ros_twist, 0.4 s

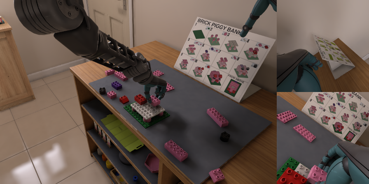R 141 -107 70, 1 0 -100, 4 100 0, 25, tips 16 25 124, 25 65 125, 7 66 125, -10 42 56. L 459 -29 406, 0 0 -100, -100 0 0, 96, tips 15 12 123, 21 -106 124, 4 -106 125, -13 -107 122. Base. Camera 680 -590 614, -66 49 -58, 60 80 -1

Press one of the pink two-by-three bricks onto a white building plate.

right_twist: {linear: {x: 0.000, y: -0.002, z: -0.006}, angular: {x: 0.00, y: 0.00, z: 0.00}}
right_gripper: {position: 0.010}
right_thumb: {thumb_x: 0.003, thumb_y: 0.000, thumb_z: 0.000}
right_index: {index_x: 0.000, index_y: 0.000, index_z: 0.000}
right_middle: {middle_x: 0.000, middle_y: 0.000, middle_z: 0.000}
right_ring: {ring_x: 0.000, ring_y: 0.003, ring_z: -0.003}
left_twist: {linear: {x: 0.000, y: 0.000, z: 0.000}, angular: {x: 0.00, y: 0.00, z: 0.00}}
left_gripper: {position: 0.096}
left_thumb: {thumb_x: 0.000, thumb_y: 0.000, thumb_z: 0.000}
left_index: {index_x: 0.000, index_y: 0.000, index_z: 0.000}
left_middle: {middle_x: 0.000, middle_y: 0.000, middle_z: 0.000}
left_ring: {ring_x: 0.000, ring_y: 0.000, ring_z: 0.000}
cmd_vel: {linear: {x: 0.000, y: 0.000}, angular: {z: 0.000}}
